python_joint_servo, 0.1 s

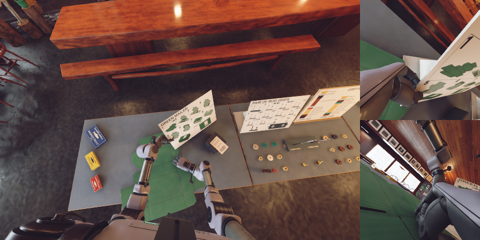R joints -3 -7 46 93 -68 -137, 250 61 810, 21 68 -70, 22 66 71, 0, tips 21 44 80, 20 47 125, 5 43 74, -11 40 66, -27 38 59. L joints -15 -8 96 32 -51 59, 394 87 918, 23 -92 -33, -59 -40 71, 0, tips 11 -47 122, 21 -57 124, 5 -61 125, -12 -64 122, -30 -58 109. Torso joints 679. Base. Head 8 68. Camera 216 8 1766, 36 5 -93, 14 -99 0
right.servo_j([-0.045, -0.118, 0.798, 1.630, -1.181, -2.388])
right.gripper.move(0.000)
right.move_thumb(0.021, 0.044, 0.080)
right.move_index(0.020, 0.047, 0.125)
right.move_middle(0.005, 0.043, 0.074)
right.move_ring(-0.011, 0.040, 0.066)
right.move_little(-0.027, 0.038, 0.059)
left.servo_j([-0.257, -0.134, 1.674, 0.566, -0.894, 1.038])
left.gripper.move(0.000)
left.move_thumb(0.011, -0.047, 0.122)
left.move_index(0.021, -0.057, 0.124)
left.move_middle(0.005, -0.061, 0.125)
left.move_ring(-0.012, -0.064, 0.122)
left.move_little(-0.030, -0.058, 0.109)
torso.move(0.679)
base.move(0.000, 0.000, 0.000)
head.move(0.140, 1.194)

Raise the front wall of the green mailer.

right.servo_j([-0.023, -0.116, 0.733, 1.634, -1.166, -2.434])
right.move_thumb(0.021, 0.045, 0.080)
right.move_index(0.018, 0.021, 0.110)
right.move_middle(0.005, 0.043, 0.075)
left.servo_j([-0.271, -0.072, 1.680, 0.718, -0.865, 0.996])
left.move_thumb(0.020, -0.077, 0.102)
left.move_index(0.020, -0.041, 0.117)
left.move_middle(0.005, -0.052, 0.121)
left.move_ring(-0.011, -0.057, 0.120)
left.move_little(-0.030, -0.059, 0.109)
torso.move(0.677)
head.move(0.137, 1.194)
